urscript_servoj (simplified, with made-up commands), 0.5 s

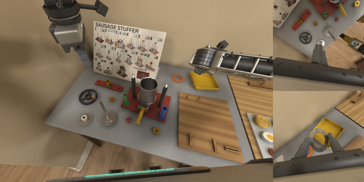R joints 70 58 -89 107 27 -88 104, 513 -373 155, 51 -55 -66, -73 -68 0, 55. L joints 105 39 -91 108 -76 94 -10, 408 135 302, 1 0 -100, -98 -20 -1, 0. Torso joints 465. Base. Head -4 54. Camera 113 -5 529, 59 -4 -81, -7 -100 0
right: servoj([1.2270, 1.0079, -1.5614, 1.8687, 0.4725, -1.5358, 1.8202])
right: rq_move(128)
left: servoj([1.8391, 0.6859, -1.5909, 1.8770, -1.3321, 1.6485, -0.1713])
left: rq_move(255)
set_torso([0.465])
set_base([0.000, 0.000, 0.0000])
set_head([-0.0691, 0.9360])

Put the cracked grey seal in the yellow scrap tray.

right: servoj([1.1538, 0.8848, -1.5861, 1.3807, 0.5009, -1.3809, 1.9056])
right: rq_move(131)
set_base([0.000, 0.000, -0.0001])
